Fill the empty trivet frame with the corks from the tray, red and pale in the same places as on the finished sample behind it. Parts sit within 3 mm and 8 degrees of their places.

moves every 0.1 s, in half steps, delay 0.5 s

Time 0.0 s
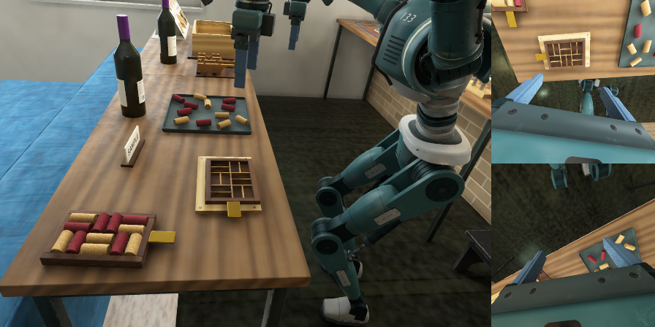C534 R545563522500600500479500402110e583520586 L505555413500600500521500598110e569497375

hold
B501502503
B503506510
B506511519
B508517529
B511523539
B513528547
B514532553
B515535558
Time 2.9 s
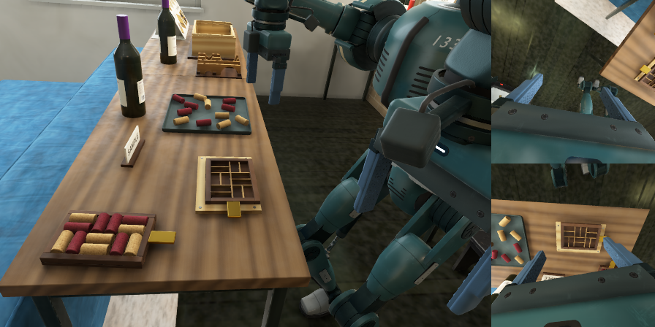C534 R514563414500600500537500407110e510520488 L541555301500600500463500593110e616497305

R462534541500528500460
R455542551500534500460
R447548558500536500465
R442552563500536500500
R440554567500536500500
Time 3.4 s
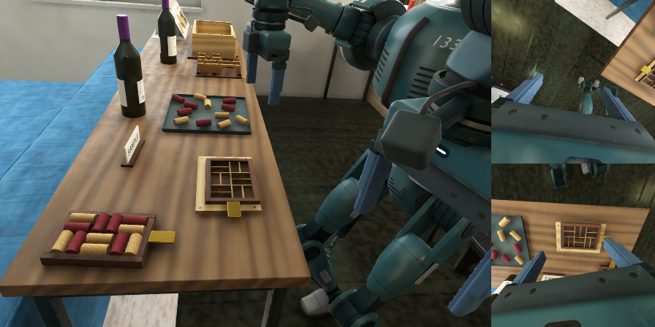C534 R513564415500600500535500406108e510520489 L541555300500600500463500593110e616497305

R440554568500536500500
R440552568500538500500e519520547
R440552568502538501500
R439550566502536501500
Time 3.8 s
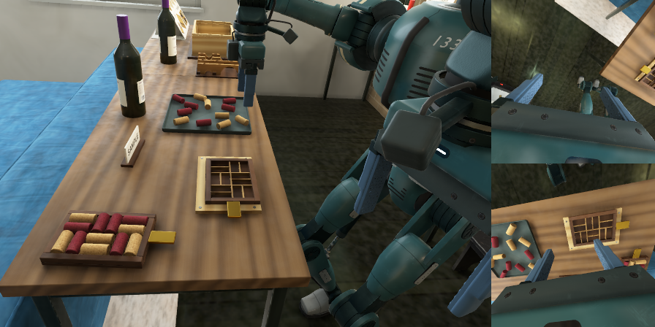C534 R504573425500600500513500401072e512526499 L541555300500600500463500593110e616497305

R439552566500536500500
R440550568499536502500
R439550570499536502500
R439548570502536501500
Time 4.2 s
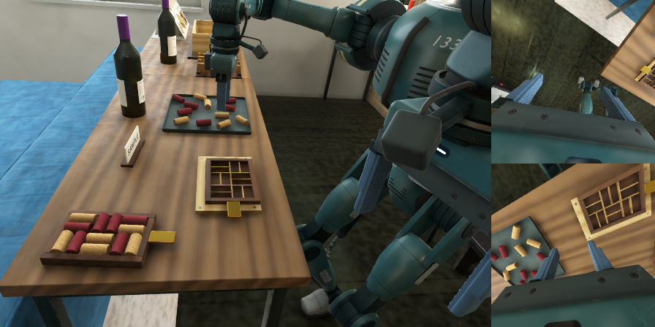C534 R491584439501600500486500401055e515532510 L541555300500600500463500593110e616497305

R440546568500536500500
R442542563499536502500
R448536557501536503500
R457528546502536501500
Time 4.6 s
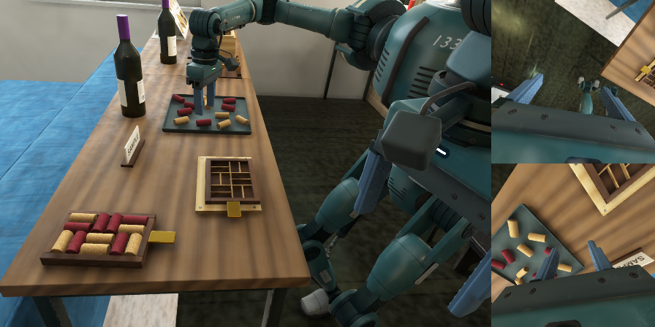C534 R479595453501600500460500408055e519536517 L541555300500600500463500593110e616497305

R468520533500532500500
R482510518500520500500
R495502506
hold
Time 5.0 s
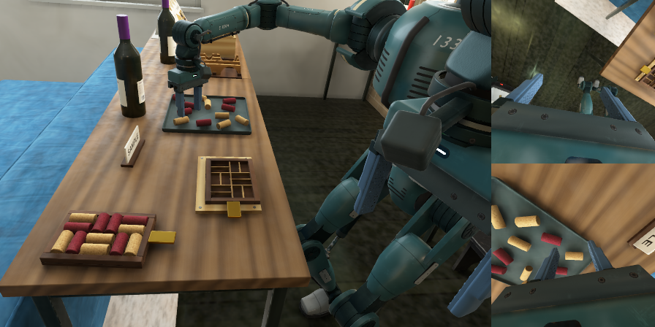C534 R466605468501600500437500422055e520540519 L541555300500600500463500593110e616497305

hold
R501514498500502500500e500494500
R501526498e501500498
R501528498500502500500
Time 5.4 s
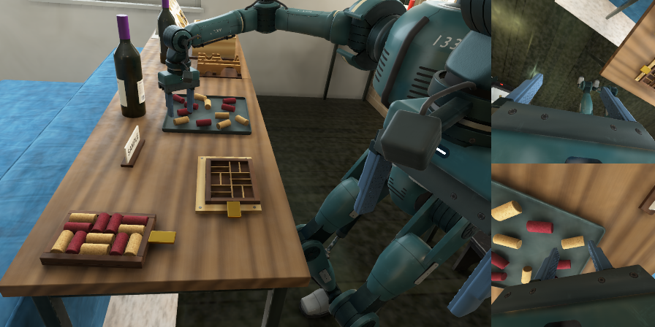C534 R459609475501600500422501438055e520542518 L541555300500600500463500593110e616497305

R501520498
R501512498
hold
hold
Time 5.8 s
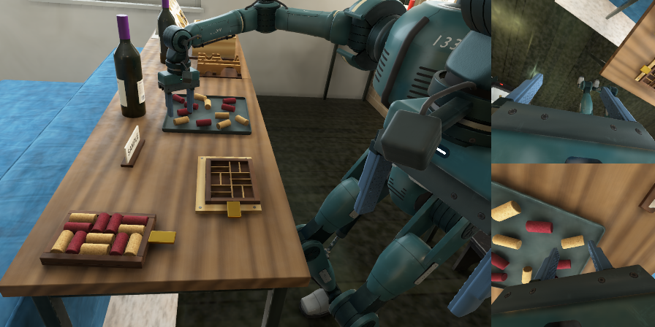C534 R459610475501600500421501439055e519542518 L541555300500600500463500593110e616497305

R500500500500500500486
hold
hold
hold
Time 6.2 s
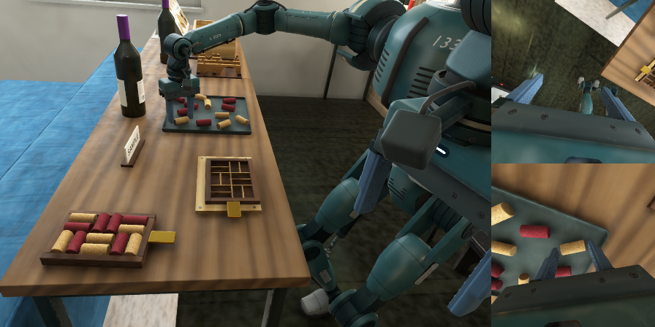C534 R459615475501600500421501439055e519543517 L541555300500600500463500593110e616497305

hold
R500500500500500500496
hold
hold
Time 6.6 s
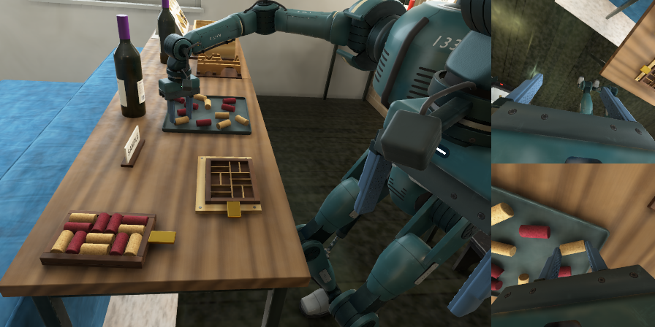C534 R459615475501600500420501439045e519543517 L541555300500600500463500593110e616497305

R502482496
R505460489
R512446470500506500500
R522448451500512500500
R533454425500514500500
R539462408500516500500
R544474397500518500500
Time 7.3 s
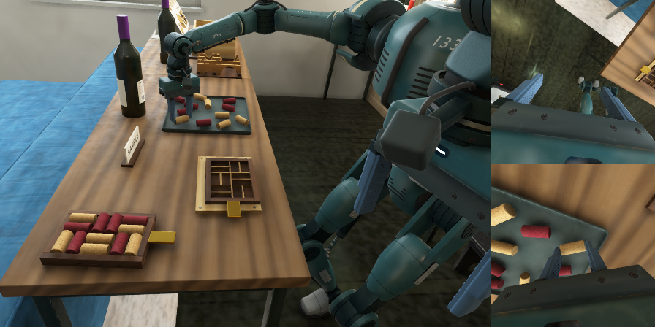C534 R460612474501600500420501439044e519543518 L541555300500600500463500593110e616497305

R545486395499518497500
R545494395498516499500e473492442
R546498393500516500500e474490436
R546502393500518500500e477492433
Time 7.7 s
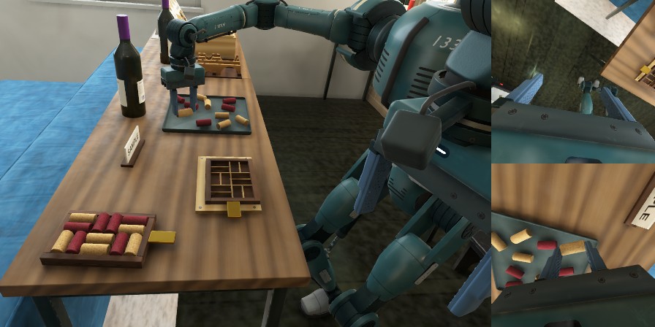C534 R465602462500600500416500446044e518539516 L541555300500600500463500593110e616497305

R546506393498518499500e478502427
R544508397500516500500e482508424
R545510395500516500500e485502417
R545518395500518500500
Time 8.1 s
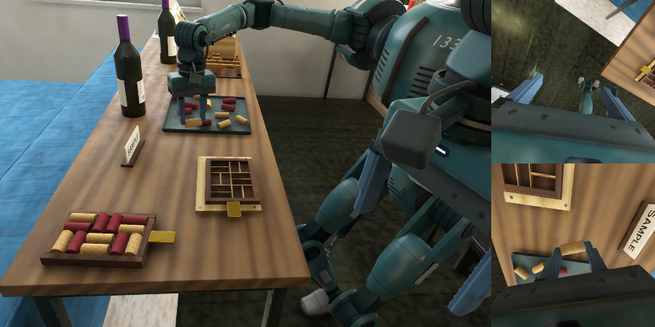C534 R474599440500600500410500457044e513537506 L541555300500600500463500593110e616497305

R542518396499518502500
R540518406497516501500
R536518418498516499500
R527516435498518499500
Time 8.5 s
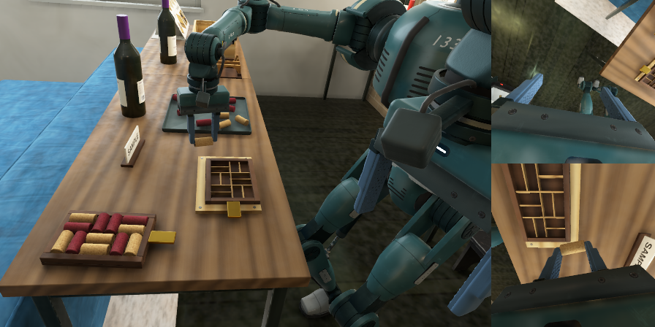C534 R484600418501600501405501469044e508537491 L541555300500600500463500593110e616497305

R520512454500516500500
R511506477499510502500
R504502493
hold
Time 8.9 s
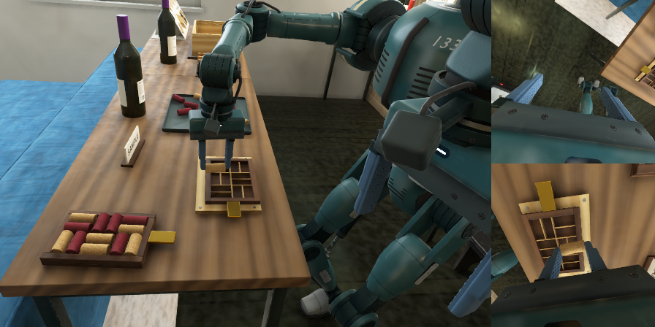C534 R493604397500600500402500481044e507539472 L541555300500600500463500593110e616497305

hold
hold
hold
R500512500
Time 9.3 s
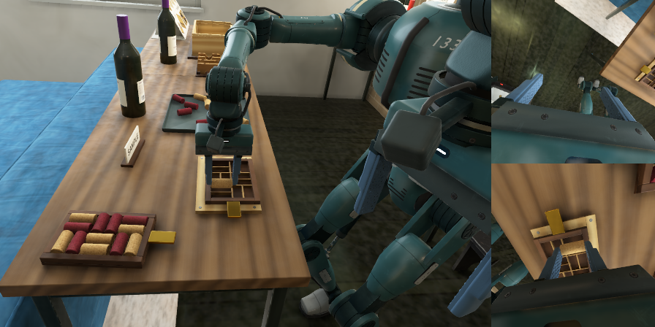C534 R496606388500600500400500491044e508541462 L541555300500600500463500593110e616497305

R501526498
R501532498
R500526500
R500520500
R500514500500500500511
R500508500
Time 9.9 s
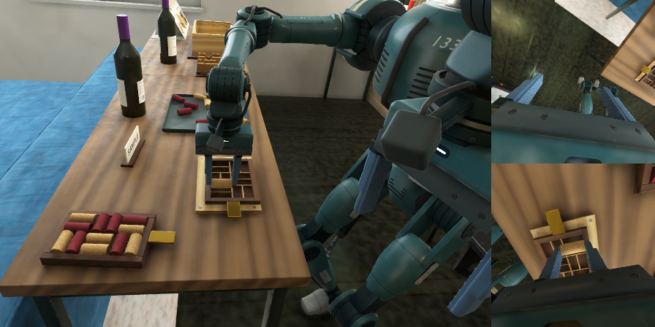C534 R496607388500600500400500491044e508541462 L541555300500600500463500593110e616497305

hold
hold
hold
hold
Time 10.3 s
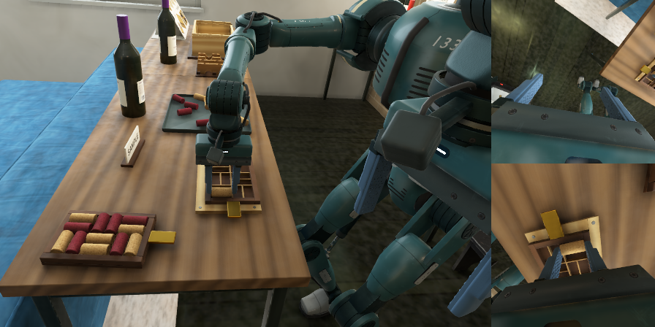C534 R496613388500600500400500491044e508544462 L541555300500600500463500593110e616497305

R501482507
R502464519
R504456542500508500500
R508462564501518498500
R509468587501524498500
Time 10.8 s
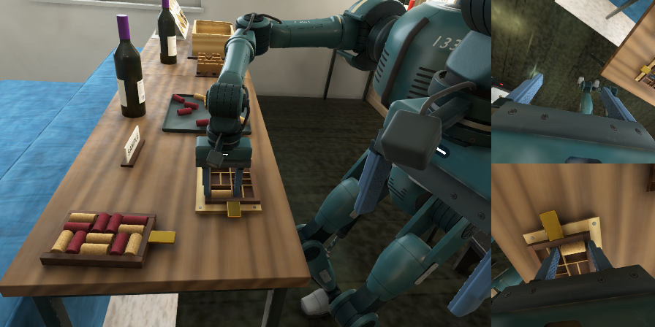C534 R496614388500600500400500491055e508544462 L541555300500600500463500593110e616497305

R510476603500526500500
R510484610500528500500
R511490613501528498500
R513498614501528498500
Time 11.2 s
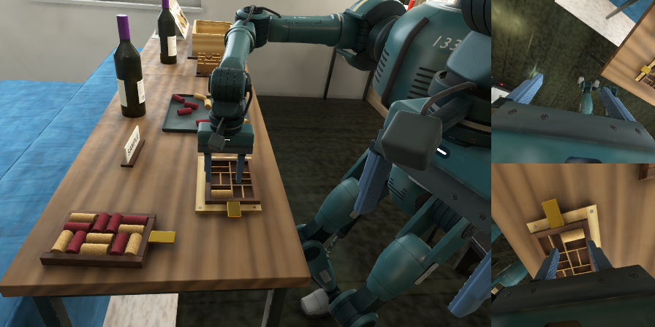C534 R497607394500600500400500495055e507541467 L541555300500600500463500593110e616497305

R513502614501528498500e536496609
R511504613501528498500e544496602
R511506613501526498500e552500602
R511512613501526498500e561510599
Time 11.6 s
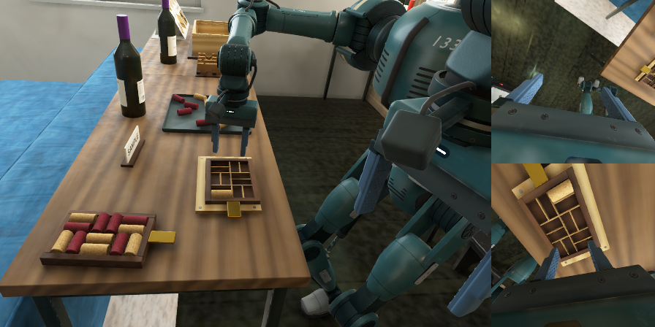C534 R499602416500600499401500514055e508538488 L541555300500600500463500593110e616497305

R511512613502528501500e569508592
R512516611502528501500e576510586
R511518608500526500500e581510580
R510518601501526498500
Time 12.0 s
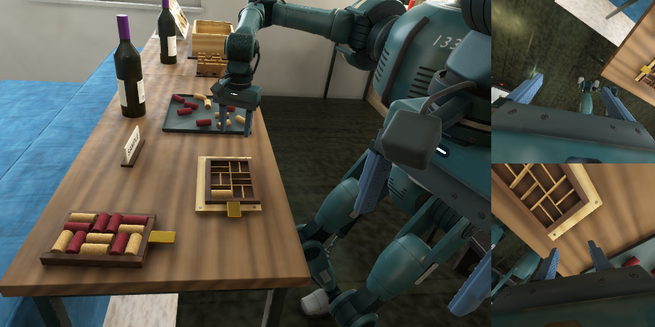C534 R502602440500600499406501534055e515537511 L541555300500600500463500593110e616497305

R509520589501528498500
R508518571501528498500
R507514550502526501500
R503508526502516501500
